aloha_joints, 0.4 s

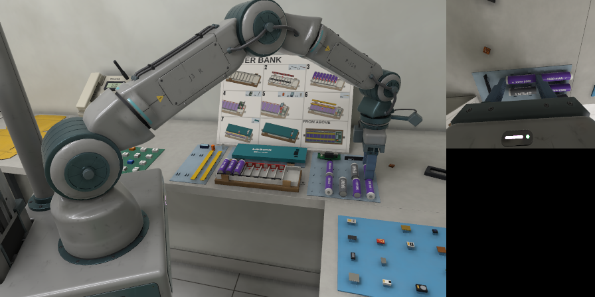R joints -18 60 -10 64 10 57 36, 701 155 26, 0 0 -100, -46 -89 0, 64. Torso joints 525. Base. Camera 221 -528 501, 13 88 -46, 98 -19 -8
[-0.323, 1.048, -0.169, 1.118, 0.173, 0.988, 0.625, 0.58, 0.525, 0.000, 0.000, 0.000]

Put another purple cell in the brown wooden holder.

[-0.327, 1.002, -0.173, 1.129, 0.168, 1.023, 0.627, 0.50, 0.525, 0.000, 0.000, 0.000]
